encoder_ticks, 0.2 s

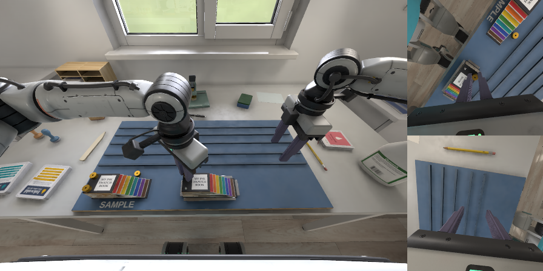R joints 106 57 -104 113 -82 86 -36, 418 -256 87, 0 0 -100, -100 -1 0, 66. L joints 89 25 -85 120 92 -94 -128, 331 52 79, 0 0 -100, 69 72 0, 17. Torso joints 242. Base. Head 0 49. Camera 148 0 458, 66 0 -75, 0 -100 0
3256,2695,863,3334,1115,3027,1641,66,3059,2328,1084,3416,3089,973,590,17,242,0,0,2048,2049,2602

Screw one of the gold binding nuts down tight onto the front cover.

3257,2694,863,3334,1117,3029,1640,66,3056,2328,1088,3415,3089,970,293,27,241,0,0,2048,2048,2602
